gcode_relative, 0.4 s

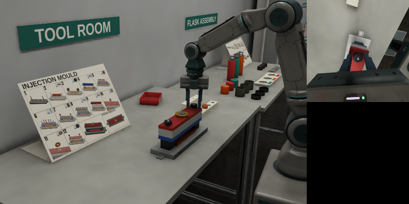R 484 -65 126, -1 0 -100, -96 -27 1, 36. Base. Camera 48 1138 566, 44 -84 -32, -89 -46 0

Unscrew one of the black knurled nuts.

G91 G1 X0.2 Y0.1 Z0.4 A-0.6 B-0.1 C-49.5 S35.8
